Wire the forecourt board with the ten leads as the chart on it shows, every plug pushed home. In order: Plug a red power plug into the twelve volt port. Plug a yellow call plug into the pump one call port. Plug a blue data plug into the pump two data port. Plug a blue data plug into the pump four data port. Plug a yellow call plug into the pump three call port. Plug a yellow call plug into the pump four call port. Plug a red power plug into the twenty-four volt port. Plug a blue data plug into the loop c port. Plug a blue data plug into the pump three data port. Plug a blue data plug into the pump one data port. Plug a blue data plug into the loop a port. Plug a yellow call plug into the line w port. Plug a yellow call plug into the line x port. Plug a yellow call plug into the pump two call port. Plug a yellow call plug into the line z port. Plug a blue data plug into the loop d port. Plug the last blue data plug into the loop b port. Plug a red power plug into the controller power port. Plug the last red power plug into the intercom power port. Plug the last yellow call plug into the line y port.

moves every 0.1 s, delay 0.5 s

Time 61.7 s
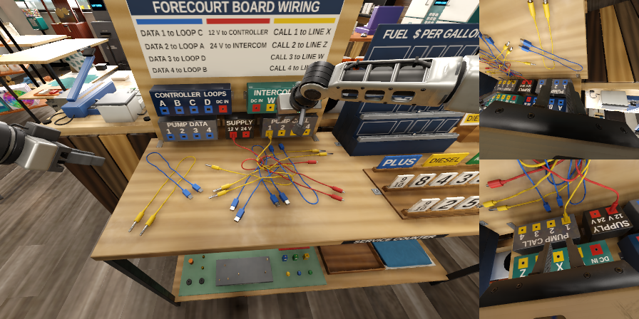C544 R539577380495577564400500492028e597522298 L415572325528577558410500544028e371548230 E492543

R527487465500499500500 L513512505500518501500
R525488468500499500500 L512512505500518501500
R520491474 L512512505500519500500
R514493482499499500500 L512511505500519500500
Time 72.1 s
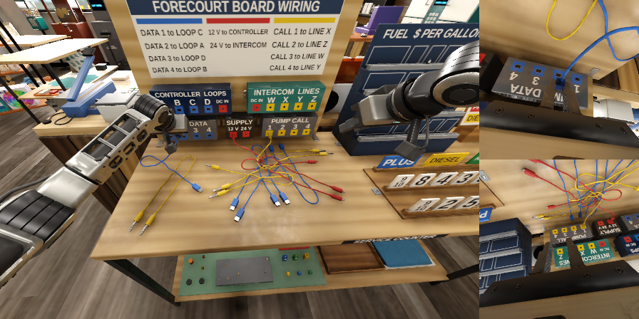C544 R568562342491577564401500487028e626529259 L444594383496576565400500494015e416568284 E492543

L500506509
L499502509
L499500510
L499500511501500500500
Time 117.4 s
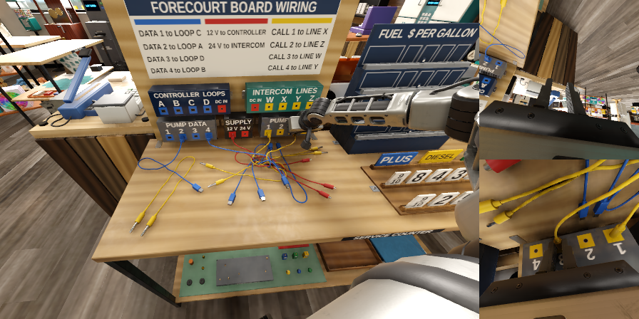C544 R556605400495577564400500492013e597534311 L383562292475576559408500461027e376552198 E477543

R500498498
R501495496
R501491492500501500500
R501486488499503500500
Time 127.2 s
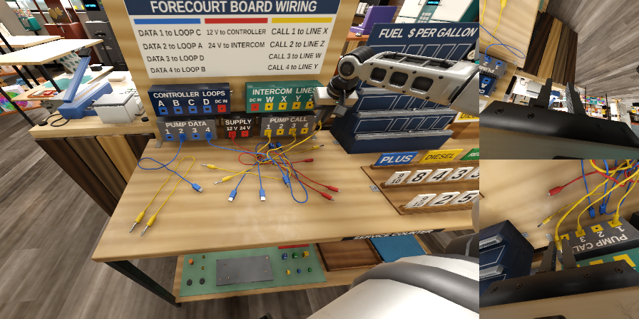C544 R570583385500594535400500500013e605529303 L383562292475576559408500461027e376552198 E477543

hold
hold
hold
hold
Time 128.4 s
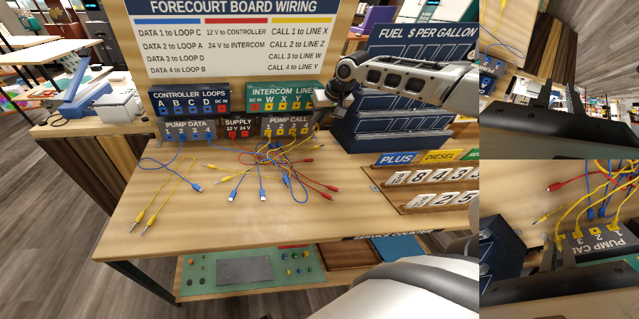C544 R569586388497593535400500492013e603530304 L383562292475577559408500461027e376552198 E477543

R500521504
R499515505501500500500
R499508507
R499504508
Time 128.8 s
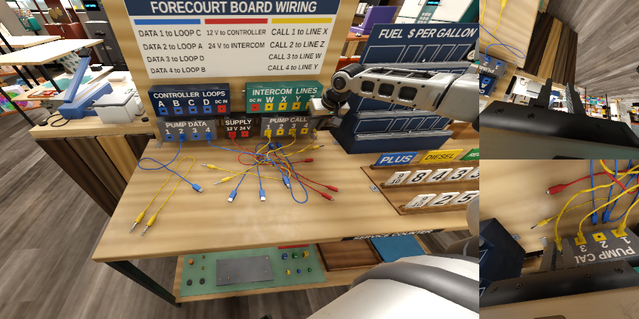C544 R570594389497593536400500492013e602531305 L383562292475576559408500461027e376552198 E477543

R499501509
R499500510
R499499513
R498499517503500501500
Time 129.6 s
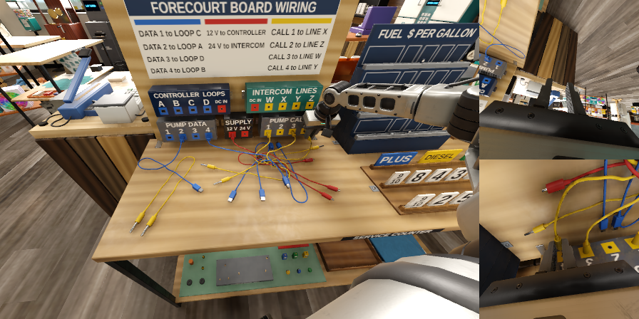C544 R569605394497594535400500491013e597534310 L383562292475576559408500461027e376552198 E477543

R497497521
R499501508
R499500506
hold
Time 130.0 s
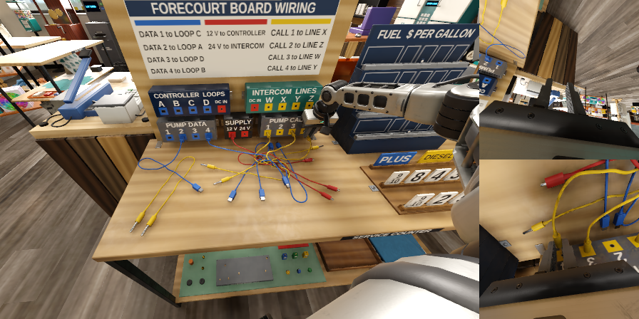C544 R569605397497594533400500491014e594535313 L383562292475576559408500461027e376552199 E477543

hold
hold
R500500504
R500500502
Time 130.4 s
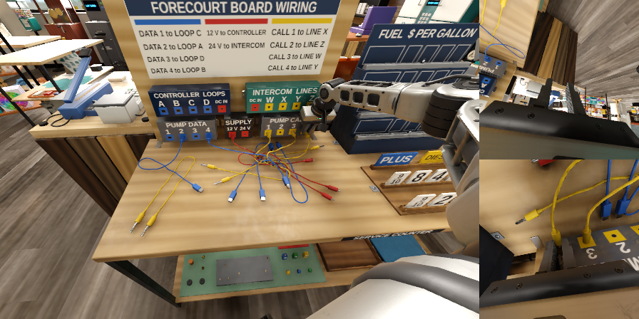C544 R569605402496593537400500491013e591536315 L383562292475576559408500461027e376552198 E477543

R500500500501499500500
R500500498
R500500498500500500500
hold
hold
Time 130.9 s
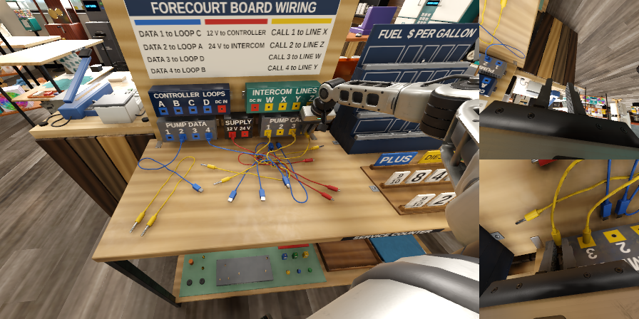C544 R569605402496593537400500491013e591536315 L383562292475576559408500461027e376552198 E477543

R500500499
R500500500499500500510
R500501500499500500507
hold
R500500500
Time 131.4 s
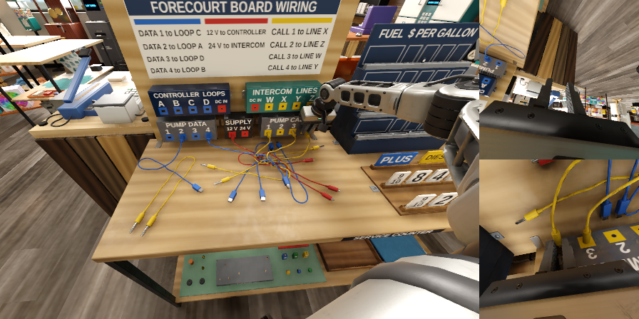C544 R569604401496593538400500491013e592536314 L383562292475577559408500461027e376552198 E477543

hold
R500499498
R500500495
R501500492
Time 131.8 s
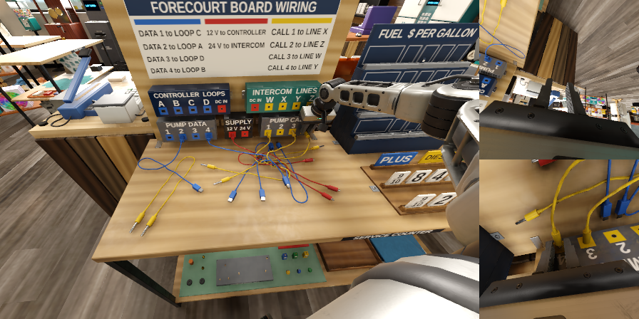C544 R569605402496593537400500491020e591536314 L383562292475576559408500461027e376552198 E477543

R501499490
R501499491
R501500494
R501500497
hold
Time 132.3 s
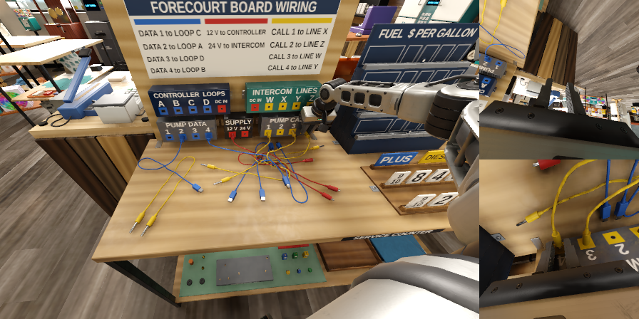C544 R568605400496593537400500491020e592536314 L383562292475577559408500461027e376552198 E477543

hold
R500500500500500500480
hold
hold
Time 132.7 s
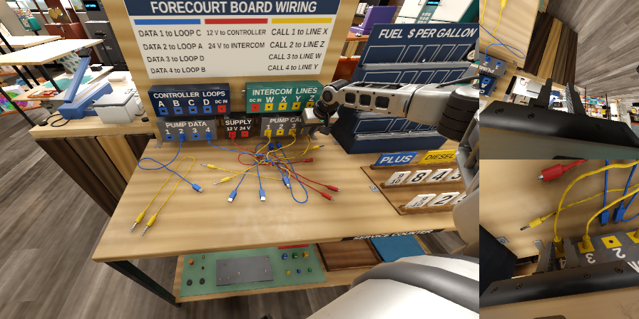C544 R569604397496593537400500491020e595535311 L383562292475577559408500461027e376552198 E477543

hold
hold
hold
R500500501
R500501502
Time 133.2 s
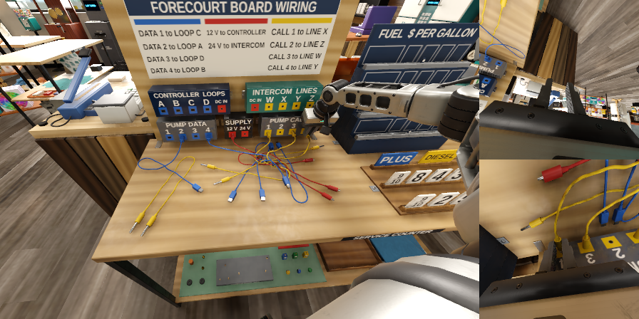C544 R569604397496593537400500491013e596535311 L383562292475577559408500461027e376552198 E477543

R500501505
R499501508501500500500
R499501512
R499501515503500500500
R499501517e491498507
R499501517
R499501516
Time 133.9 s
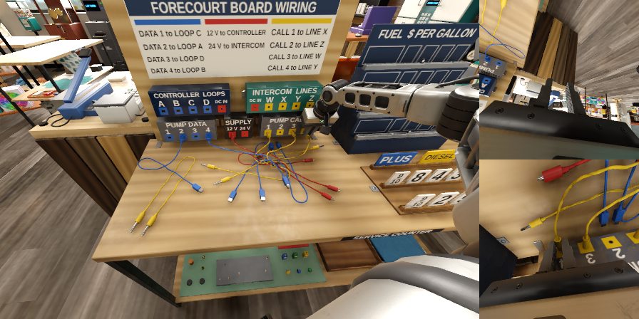C544 R569604397496593536400500491013e595535312 L383562292475576559408500461027e376552198 E477543

hold
hold
hold
R499501509
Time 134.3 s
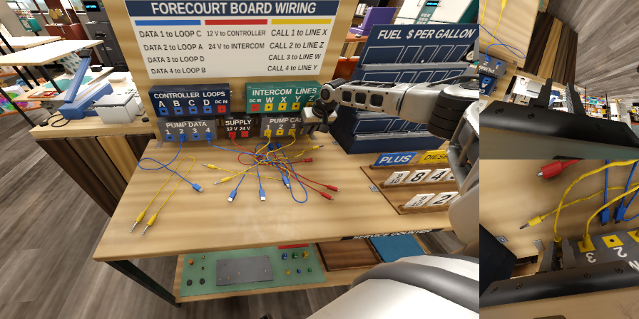C544 R569605399497594535400500491013e592535314 L383562292475576559408500461027e376552199 E477543

R499501507
R500501505
R500500503502500500500
hold
hold
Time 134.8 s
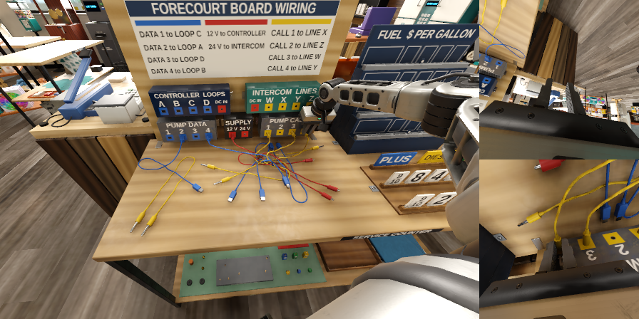C544 R569605401497594535400500491013e591535315 L383562292475576559408500461027e376552199 E477543

hold
R499500503501500501512
hold
R500501502
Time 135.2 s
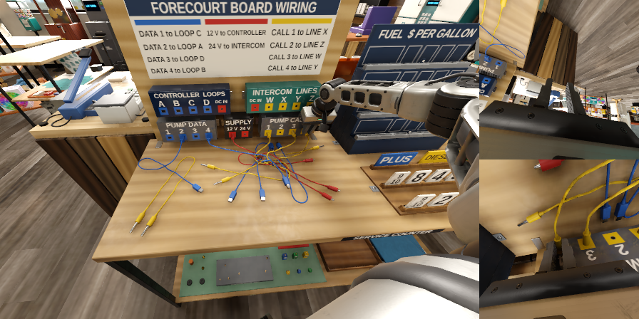C544 R569604400497593536400500491013e592535314 L383562292475576559408500461027e376552198 E477543

hold
R500499499
R500499498
R501496496
R501491492
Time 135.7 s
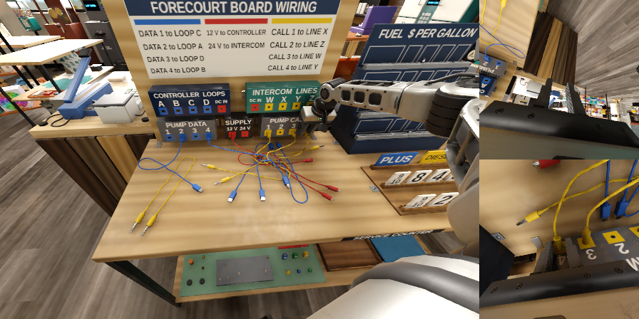C544 R569604401496593537400500491025e592535314 L383562292475576559408500461027e376552198 E477543

R501483489501499500500
R501475487502498500500
R500467488503497500503
R498461490504496500500
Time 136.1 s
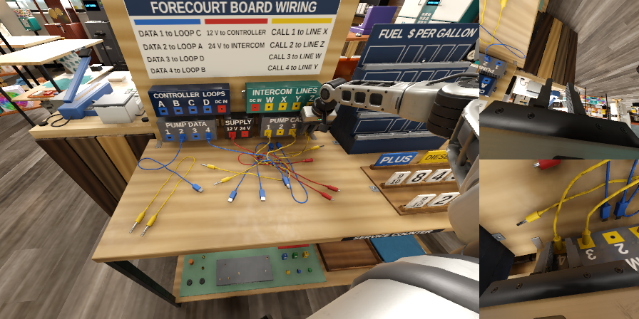C544 R569604400496593537400500491025e592535314 L383562292475576559408500461027e376552198 E477543

R493462489505495501500
R487467484506494501500
R480472478506494501500
R474478471505494501500
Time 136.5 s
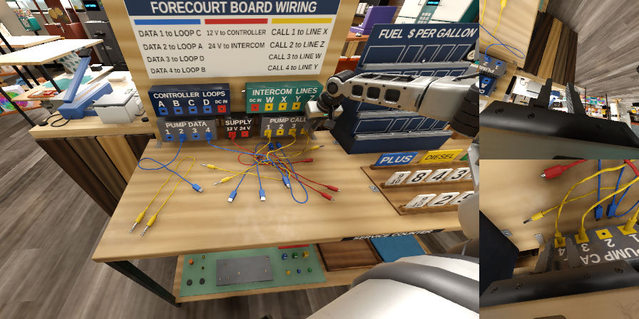C544 R569595395496592539401500489026e598532309 L383562292475577559408500461027e376552198 E477543

R471482468505494502500
R470483466506494502500
R470483466506494502500
R470483466505494502500
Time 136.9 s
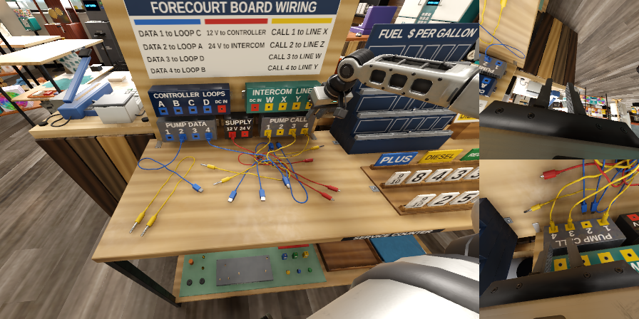C544 R566581390492589545402500482028e605530302 L383562292475577559408500461027e376552198 E477543

R470483467505494502500
R471484468505494502500
R476487472504495502500
R482490479503496502500
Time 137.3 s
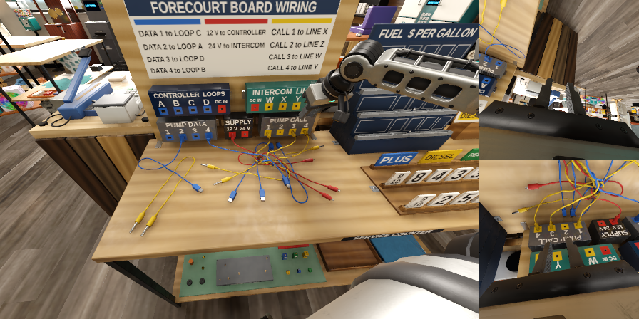C544 R552571375485584553404500472028e610530295 L383562292475577559408500461027e376552198 E477543

R488494487502497501500
R494497494
hold
R499500500
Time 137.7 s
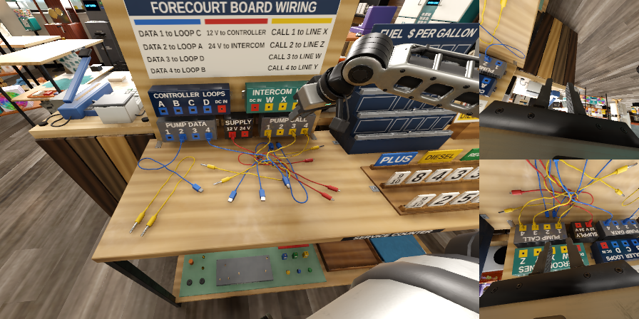C544 R540564361478579558407500464028e613531292 L383562292475577559408500461027e376552198 E477543

hold
hold
hold
B500500498
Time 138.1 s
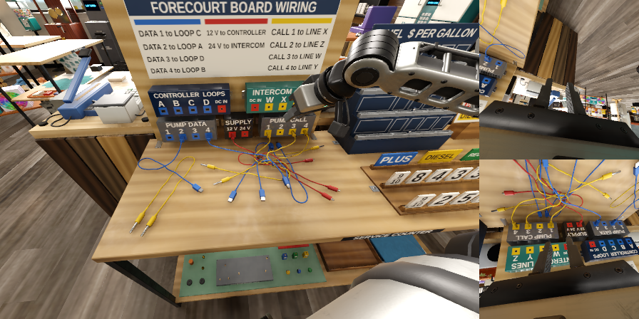C544 R535562356475577559408500461028e613530292 L383562292475576559408500461027e376552198 E477543

B500500491
B500500481
B500500470
R502500500 L501500501 B500500461
B500500453
B500500445
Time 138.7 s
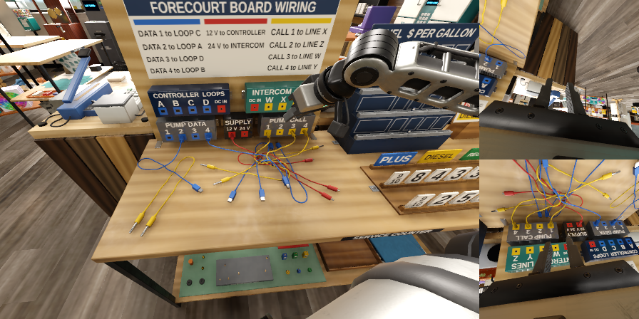C544 R535562356475577559408500461028e613530292 L383562292475576559408500461027e376552198 E477543

B500500438
B500500432
R501500499 L501500501 B500500427
B500500424
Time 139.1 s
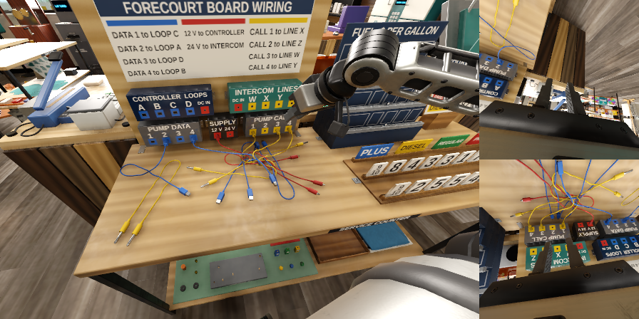C544 R536562356475577559408500461028e612530294 L383562292475577559408500461027e376552196 E477543

B500500421
B500500420
B500500420
B500500422
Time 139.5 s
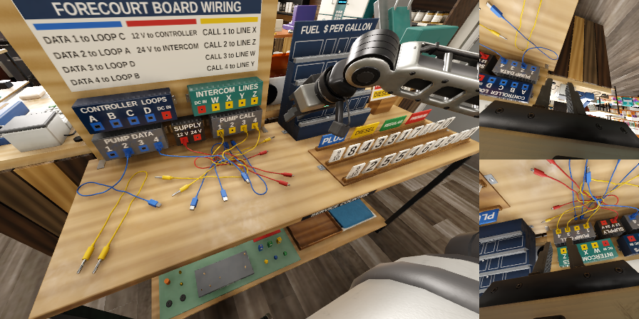C544 R536562356475577559408500461028e611530295 L383562292475577559408500461027e376552195 E477543

B500500425
B500500429
B500500434
B500500440
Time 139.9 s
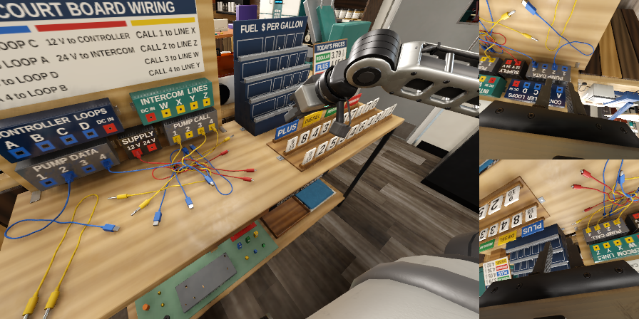C544 R536562356475577559408500461028e611531295 L383562292475577559408500461027e377552195 E477543

B500500447
R499500500 L499500499 B500500455
B500500465
B500500474
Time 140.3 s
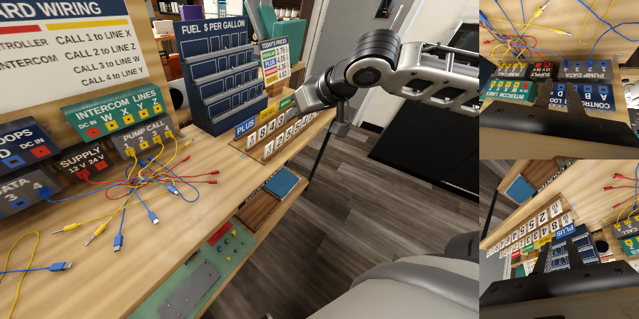C544 R536562356475577559408500461028e613531291 L383562292475577559408500461027e376552199 E477543

R499500501 B500500484
L499500499
R499500500
hold
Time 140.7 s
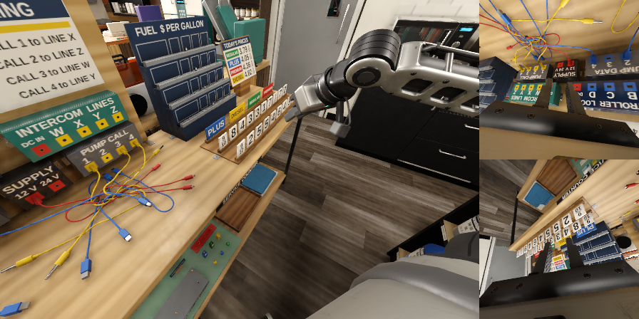C544 R536562356475577559408500461028e612531293 L383562292475577559408500461027e376552197 E477543

hold
hold
E508500
E529500
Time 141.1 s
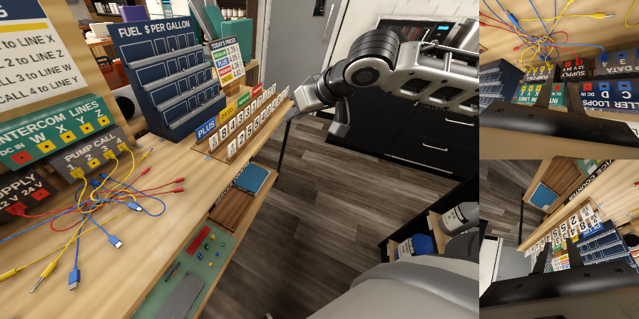C544 R535562356475577559408500461028e613530292 L383562292475577559408500461027e376552198 E477543

E561500
E594500
E620500
E634500
E632500
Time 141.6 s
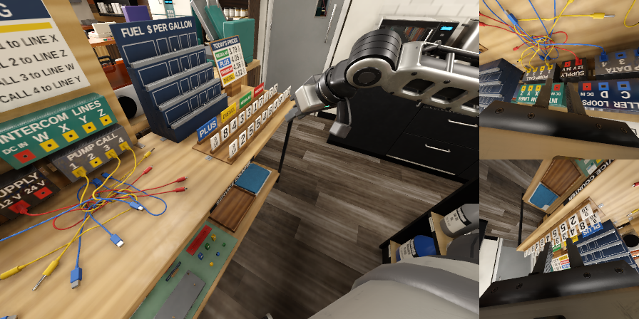C544 R537562355476577559407500463028e614530290 L384562294476576560407500462027e375552200 E478543

E616500
E587500
E552500
hold
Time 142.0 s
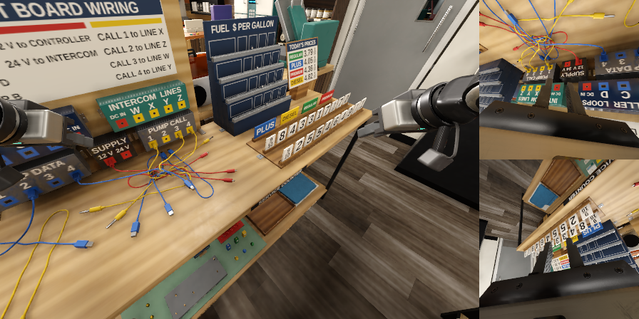C544 R584562330501577564400500502028e629530240 L419562334501577564400500502027e374552251 E501543

hold
hold
hold
hold
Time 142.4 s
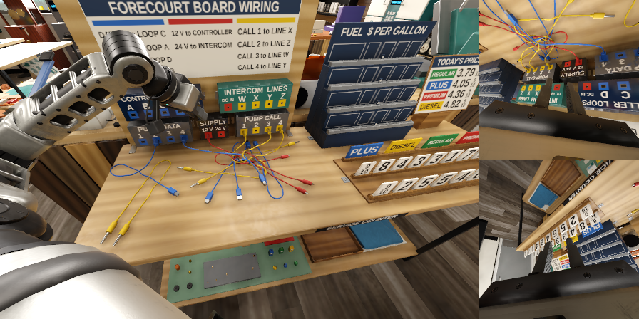C544 R621562279531577556412500548028e619530179 L477562359531576557412500548027e399552306 E529543

hold
L500500498
L501500495500502500500
L503500488500505500500
L507501482500508500500
L516501478500512500500
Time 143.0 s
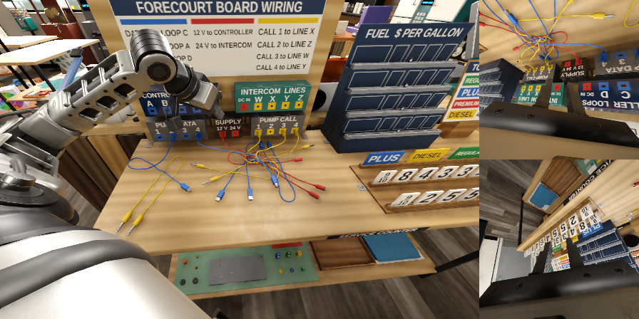C544 R624562273534577554415500553028e616530172 L484562360534576555415500552027e403552312 E532543

L526501478500515500500
L538502485500517500500
L547503491500518500500
L551502495500518500500
